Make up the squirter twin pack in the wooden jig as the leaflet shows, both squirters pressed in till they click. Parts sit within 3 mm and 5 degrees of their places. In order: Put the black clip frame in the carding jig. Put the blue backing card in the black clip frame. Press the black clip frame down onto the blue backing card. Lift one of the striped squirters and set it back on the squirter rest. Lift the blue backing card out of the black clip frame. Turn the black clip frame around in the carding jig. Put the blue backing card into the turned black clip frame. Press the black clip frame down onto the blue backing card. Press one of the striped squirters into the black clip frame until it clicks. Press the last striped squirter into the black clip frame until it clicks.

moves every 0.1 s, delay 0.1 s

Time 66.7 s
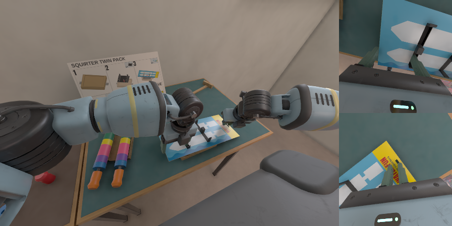C545 R573608342502591541600500494014e639546284 L508606307489599496592511537087e445541276 E478545

R499459500 L499499500503500493500
R500463501 L499499500503500492500
R500473501 L499493500
R500484500 L500487500
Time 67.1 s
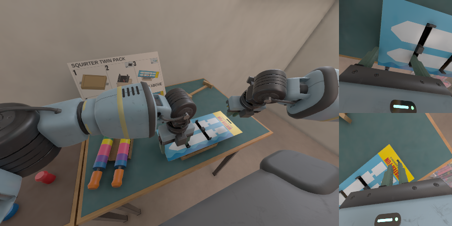C545 R573592342502591541600500495014e639544283 L508606307499600499593501537087e439542276 E478545

R501493500 L501485500
L500488500
L500493500500500499500
hold
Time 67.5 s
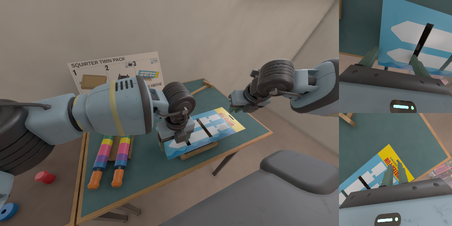C545 R573587342502591541600500495014e639543284 L508600307500600500593500537087e438539276 E478545

hold
R500500500 L497499493e495495499
L493497484501499500500
L487493471501498500500
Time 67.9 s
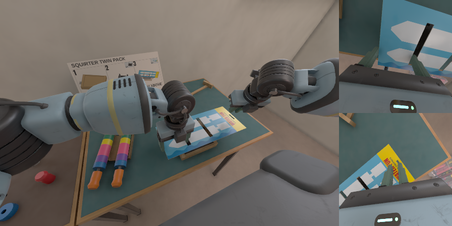C545 R573587342502591541600500495014e639543283 L508600306500600499593500537087e437538275 E478545

L483490461500497500500
L479486456500495500500
L478481455500494500500
L477474459499493500500
